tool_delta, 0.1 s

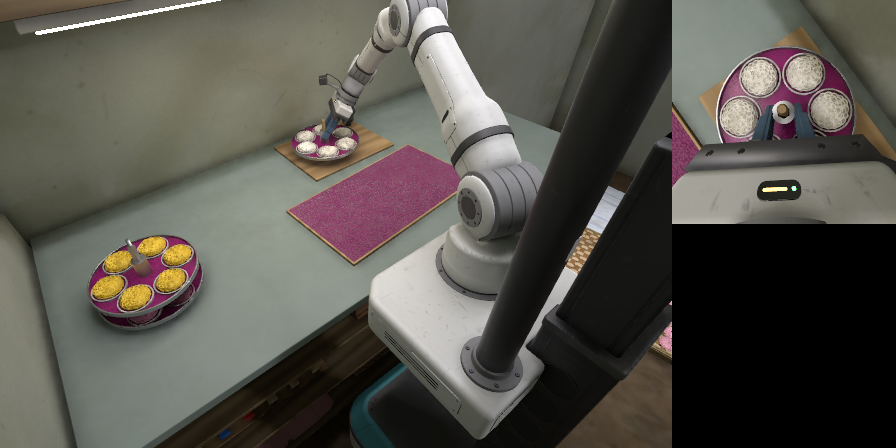R -57 601 1112, -53 85 -6, -13 -1 99, 27. Base. Camera 1469, -3 67 74, 100 4 0

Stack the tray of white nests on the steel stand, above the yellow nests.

R517500472500500500473
